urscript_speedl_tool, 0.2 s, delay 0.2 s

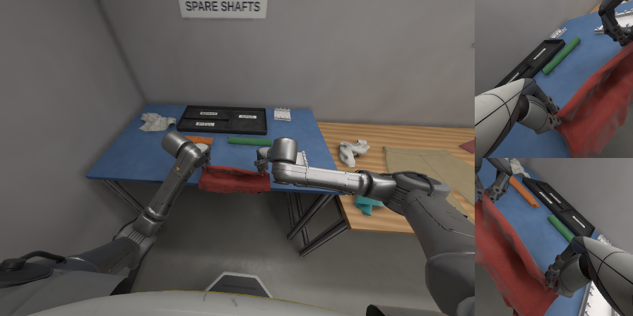R 108 568 440, -1 100 -6, -23 6 97, 0, tips 17 38 133, 25 50 134, 7 51 136, -11 52 131. L -146 568 462, -1 100 -6, -36 -6 -93, 0, tips 17 -43 134, 26 -53 136, 7 -53 136, -11 -51 131. Base. Head 5 48. Camera 630, 0 75 67, 100 0 0

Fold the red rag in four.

speedl(in_tool([0.026, -0.080, -0.018, -0.25, -0.04, 0.00]), a=5) # right
rq_move(255) # right
set_thumb([0.000, 0.000, 0.000]) # right
set_index([0.000, 0.000, 0.000]) # right
set_middle([0.000, 0.000, 0.000]) # right
set_ring([0.000, 0.000, 0.000]) # right
speedl(in_tool([0.022, 0.079, -0.017, 0.22, -0.07, 0.00]), a=5) # left
rq_move(255) # left
set_thumb([0.000, 0.000, 0.000]) # left
set_index([0.000, 0.000, 0.000]) # left
set_middle([0.000, 0.000, 0.000]) # left
set_ring([0.000, 0.000, 0.000]) # left
set_base([0.000, 0.000, 0.00])
set_head([0.00, 0.00])
